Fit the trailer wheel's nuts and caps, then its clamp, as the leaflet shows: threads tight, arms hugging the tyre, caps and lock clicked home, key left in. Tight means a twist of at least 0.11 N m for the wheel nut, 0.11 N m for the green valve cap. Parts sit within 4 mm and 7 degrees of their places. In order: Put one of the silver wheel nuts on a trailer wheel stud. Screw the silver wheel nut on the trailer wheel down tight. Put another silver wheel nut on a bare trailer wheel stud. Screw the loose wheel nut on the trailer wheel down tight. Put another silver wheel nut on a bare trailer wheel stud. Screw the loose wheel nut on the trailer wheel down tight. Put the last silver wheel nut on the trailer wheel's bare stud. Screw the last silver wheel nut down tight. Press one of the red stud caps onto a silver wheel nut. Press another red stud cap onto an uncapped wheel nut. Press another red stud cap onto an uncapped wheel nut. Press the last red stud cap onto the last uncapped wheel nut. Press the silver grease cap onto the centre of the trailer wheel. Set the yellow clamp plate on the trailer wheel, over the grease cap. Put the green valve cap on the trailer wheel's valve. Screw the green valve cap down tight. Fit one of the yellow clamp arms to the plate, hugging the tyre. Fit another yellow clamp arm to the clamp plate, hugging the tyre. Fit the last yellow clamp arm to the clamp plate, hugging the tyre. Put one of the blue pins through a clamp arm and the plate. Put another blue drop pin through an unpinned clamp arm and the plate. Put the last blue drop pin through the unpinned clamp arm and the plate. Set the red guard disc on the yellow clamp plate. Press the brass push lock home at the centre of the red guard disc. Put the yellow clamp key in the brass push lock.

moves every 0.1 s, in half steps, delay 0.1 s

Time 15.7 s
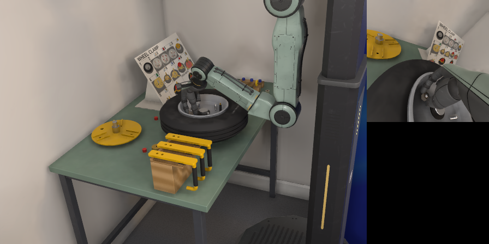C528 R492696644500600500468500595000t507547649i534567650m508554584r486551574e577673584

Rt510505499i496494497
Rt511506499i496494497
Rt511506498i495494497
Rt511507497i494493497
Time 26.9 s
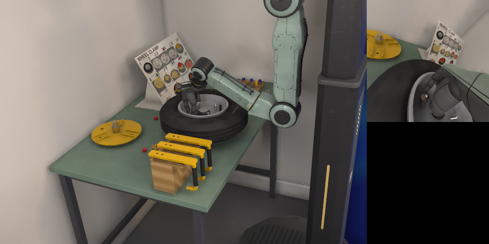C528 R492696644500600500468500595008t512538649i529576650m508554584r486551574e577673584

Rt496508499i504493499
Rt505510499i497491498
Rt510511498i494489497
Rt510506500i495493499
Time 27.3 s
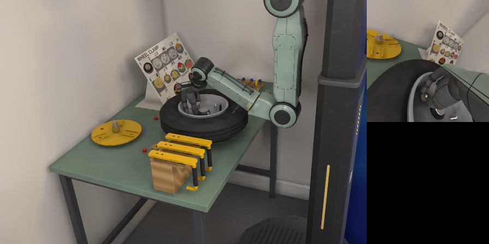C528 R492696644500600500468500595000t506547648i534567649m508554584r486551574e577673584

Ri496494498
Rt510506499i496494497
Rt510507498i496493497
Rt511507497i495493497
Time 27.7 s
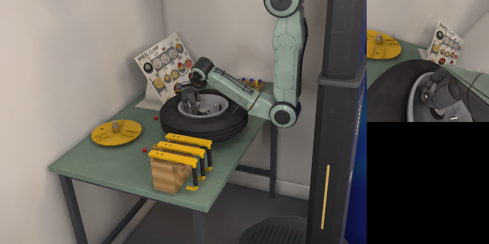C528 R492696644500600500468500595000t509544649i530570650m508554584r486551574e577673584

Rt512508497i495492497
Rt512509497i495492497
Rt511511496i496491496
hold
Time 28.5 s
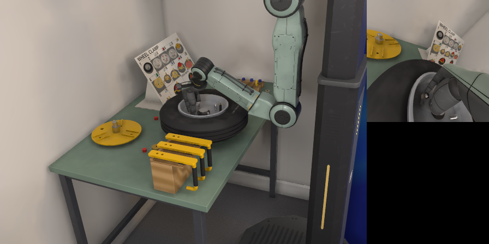C528 R492696644500600500468500595007t521538649i521576650m508554584r486551574e577673584

Rt491500500i508500500
Rt485504500i512496500
Rt486508500i512493500
Rt493508499i507493499
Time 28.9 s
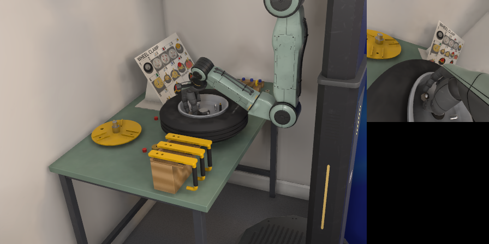C528 R492696644500600500468500595005t506540649i533574650m508554584r486551574e577673584

Rt502509499i500491499
Rt508511499i495489498
Rt509510499i494489497
Rt510506500i496494498
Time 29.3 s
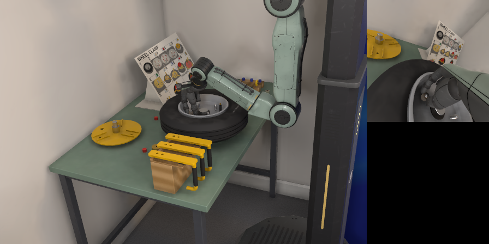C528 R492696644500600500468500595000t507547649i533567650m508554584r486551574e577673584

Rt510506499i496494497
Rt511506498i496494497
R500502500t511507498i495493497
Rt511508497i494492497
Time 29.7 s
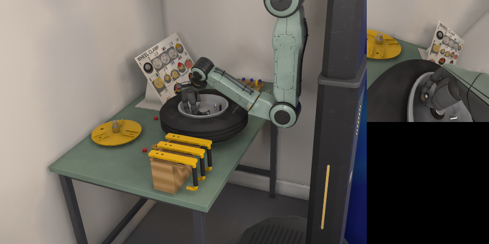C528 R492696644500600500468500595000t510544649i530570650m508554584r486551574e577673584

Rt511509497i494492497
Rt511510496i495491496
Rt510511496
Rt509512496
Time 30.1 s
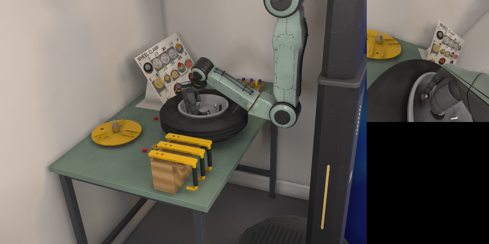C528 R492696644500600500468500595004t517540649i522573650m508554584r486551574e577673584

Rt503499500i499502500
Rt501496500i499505500
Rt499496500i500504500
Rt494498500i505502500
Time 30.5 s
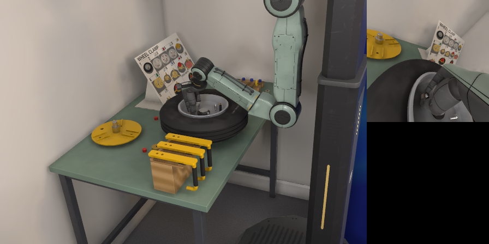C528 R492696644500600500468500595009t520537649i521577650m508554584r486551574e577673584

Rt488502500i511498500
Rt485507500i513494500
Rt490508500i510492500
Rt498509499i503492499
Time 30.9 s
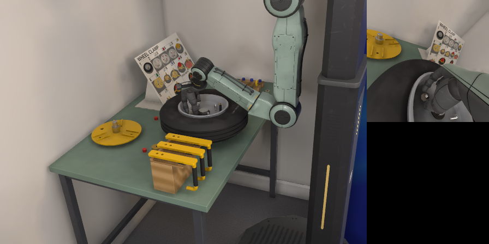C528 R492696644500600500468500595002t505542649i535572650m508554584r486551574e577673584

Rt506510499i496490498
Rt509511498i494489497
Rt510506499i496493498
Ri496494498
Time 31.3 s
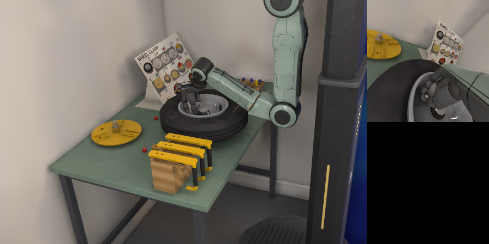C528 R492696644500600500468500595000t507547648i533567650m508554584r486551574e577673584

Rt510506499i496494497
Rt510507498i495494497
Rt511507498i495493497
Rt512508497i495492497
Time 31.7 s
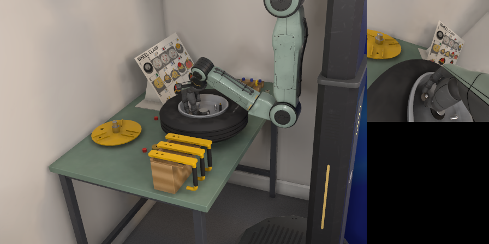C528 R492696644500600500468500595000t510544649i529570650m508554584r486551574e577673584

Rt512509497i495491497
Rt511511496
Rt509512496
Rt504500500i498501500
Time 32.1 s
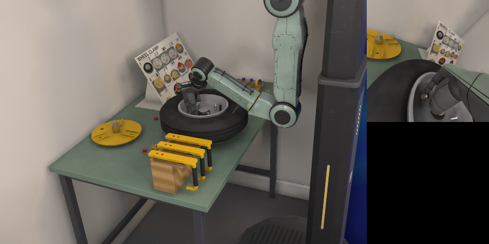C528 R492696644500600500468500595004t519540649i522573651m508554584r486551574e577673584

Rt502497500i498504500
Rt501496500i498505500
Rt497497499i503503499
Rt490500500i509500500
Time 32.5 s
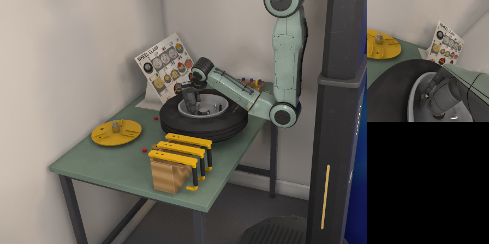C528 R492696644500600500468500595010t520536649i521578650m508554584r486551574e577673584

Rt485505500i513495500
Rt487508500i512493500
Rt494509500i505492499
Rt503510499i498491498
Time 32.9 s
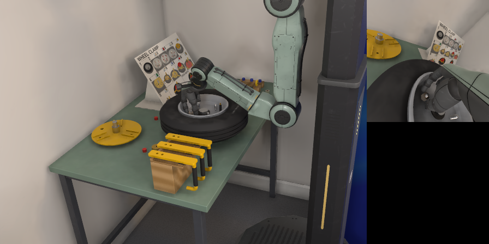C528 R492696644500600500468500595002t504542649i536572650m508554584r486551574e577673584

Rt509511498i495489497
Rt510507499i495492498
Rt510505500i496494498
Rt510506499
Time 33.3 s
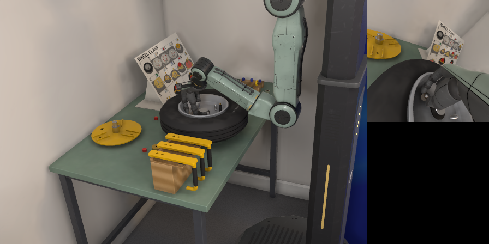C528 R492696644500600500468500595000t507546649i532568650m508554584r486551574e577673584

Rt510506498i496493497
Rt511507498i495493497
Rt511508497i494493496
Rt512509497i495492497
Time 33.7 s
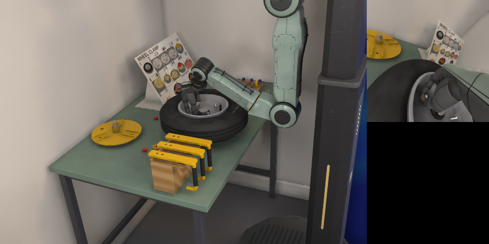C528 R492696644500600500468500595000t511543649i528571650m508554584r486551574e577673584

Rt511510497i495491497
Rt510511496
Rt505500500i498501500
Rt503498500i500503500
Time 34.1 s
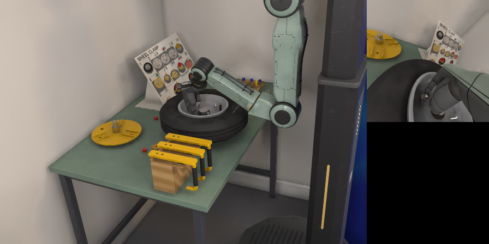C528 R492696644500600500468500595004t519540649i521574650m508554584r486551574e577673584

Rt501496500i499505500
Rt499497499i501503499
Rt492499500i506501500
Rt487503500i512497500
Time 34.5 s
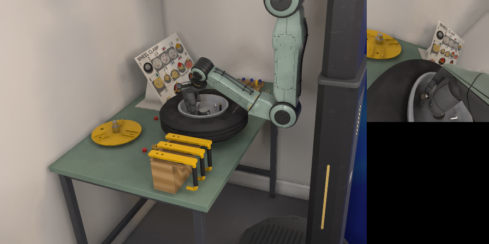C528 R492696644500600500468500595010t518536649i523578650m508554584r486551574e577673584

Rt486507500i513493500
Rt491508500i508492500
Rt500509499i501492499
Rt507511499i496490498
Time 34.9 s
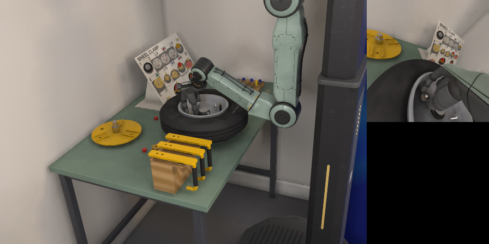C528 R492696644500600500468500595000t505545649i536569650m508554584r486551574e577673584

Rt509511499i494489497
Rt509506500i495493498
Rt510506499
Rt511506498i496494497
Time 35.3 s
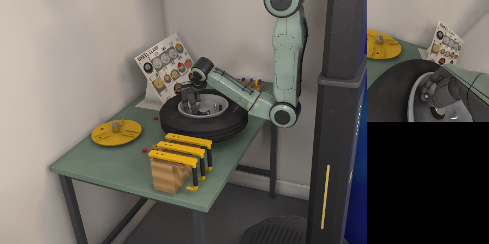C528 R492696644500600500468500595000t507546649i532568650m508554584r486551574e577673584

Rt511507498i495493497
Rt511508497i495493496
Rt511509497i495492497
Rt511510496i495491496
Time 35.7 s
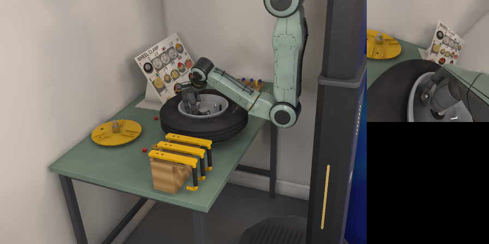C528 R492696644500600500468500595001t512542649i527572650m508554584r486551574e577673584

Rt511511496
hold
Rt503499500i499502500
Rt502496500i499504500
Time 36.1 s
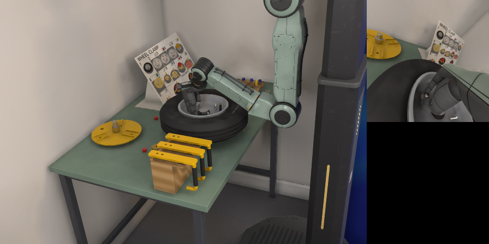C528 R492696644500600500468500595004t520540649i521574650m508554584r486551574e577673584

Rt500496500i499504500
R500500500t495498500i504502500
Rt489502500i510499500
Rt485506500i513495500
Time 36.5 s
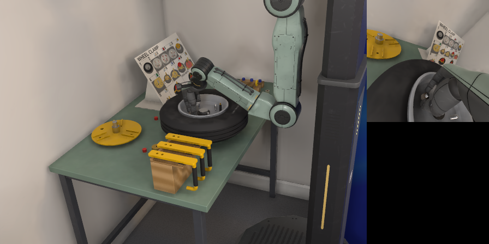C528 R492696644500600500468500595010t517536649i523577650m508554584r486551574e577673584

Rt488508500i511493500
Rt496508499i504492499
Rt505510499i498490498
Rt509511498i494489497
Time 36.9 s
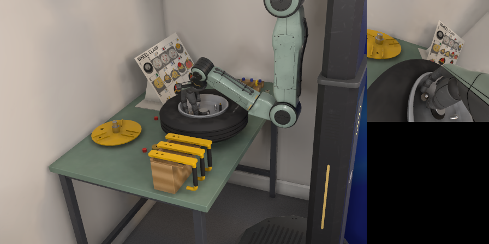C528 R492696644500600500468500595000t506547648i535567649m508554584r486551574e577673584

Rt510506499i495493498
hold
Rt510506499i496494497
Rt510506498i495494497
